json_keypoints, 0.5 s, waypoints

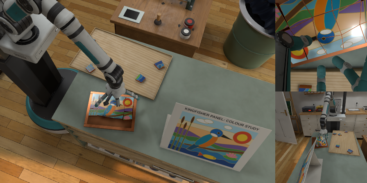R 616 -98 64, 1 0 -100, -52 86 -1, 52, tips 0 -39 147, 112 -36 129, 18 25 147, -19 27 147, -112 -36 129. Base. Camera 842 -515 1113, -11 42 -90, 94 34 4
{"arm": {"points": [615.4, -97.4, 184.1, 634.8, -128.7, 64.3, 597.6, -67.0, 63.8], "thumb": [0.0, -39.1, 146.9], "index": [112.1, -36.0, 129.5], "middle": [17.8, 24.7, 146.8], "ring": [-19.0, 26.6, 147.2], "little": [-112.0, -36.1, 129.3]}, "base": [0.0, 0.0, 0.000]}

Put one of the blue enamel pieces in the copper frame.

{"arm": {"points": [450.8, 2.6, 183.1, 480.4, -18.1, 63.1, 421.7, 23.5, 63.1], "thumb": [0.0, -38.9, 146.9], "index": [112.0, -35.9, 129.5], "middle": [17.8, 24.9, 146.8], "ring": [-19.3, 26.6, 147.4]}, "base": [0.0, -0.2, 0.000]}
